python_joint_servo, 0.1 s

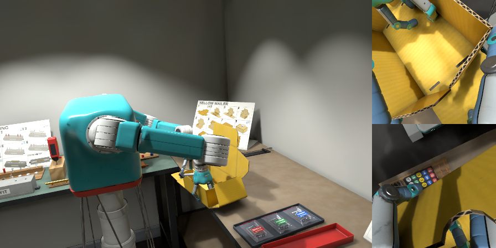R joints 72 32 -89 102 72 -72 66, 380 -87 833, 1 0 -100, 93 36 1, 44, tips 0 -30 123, 28 0 121, 0 27 121, -31 0 121. L joints 45 42 -59 108 70 -57 72, 405 58 879, 8 -59 -80, -99 -13 0, 126, tips 0 84 117, 97 0 107, 0 -80 118, -87 0 115. Torso joints 490. Base. Camera 27 -1158 1461, 26 93 -26, 95 -29 -8
right.servo_j([1.253, 0.563, -1.557, 1.776, 1.249, -1.263, 1.151])
right.gripper.move(0.044)
right.move_thumb(0.000, -0.030, 0.123)
right.move_index(0.028, 0.000, 0.121)
right.move_middle(0.000, 0.027, 0.121)
right.move_ring(-0.031, 0.000, 0.121)
left.servo_j([0.793, 0.730, -1.032, 1.889, 1.216, -0.986, 1.260])
left.gripper.move(0.126)
left.move_thumb(0.000, 0.084, 0.117)
left.move_index(0.097, 0.000, 0.107)
left.move_middle(0.000, -0.080, 0.118)
left.move_ring(-0.087, 0.000, 0.115)
torso.move(0.490)
base.move(0.000, 0.000, 0.000)

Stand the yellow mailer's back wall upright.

right.servo_j([1.235, 0.554, -1.568, 1.753, 1.247, -1.247, 1.135])
right.gripper.move(0.046)
right.move_thumb(0.000, -0.029, 0.123)
right.move_index(0.032, 0.000, 0.123)
right.move_middle(0.000, 0.031, 0.123)
right.move_ring(-0.033, 0.000, 0.123)
left.servo_j([0.770, 0.716, -1.031, 1.906, 1.165, -0.972, 1.326])
left.move_thumb(0.000, 0.083, 0.117)
left.move_index(0.098, 0.000, 0.106)
left.move_middle(0.000, -0.075, 0.121)
left.move_ring(-0.087, 0.000, 0.116)
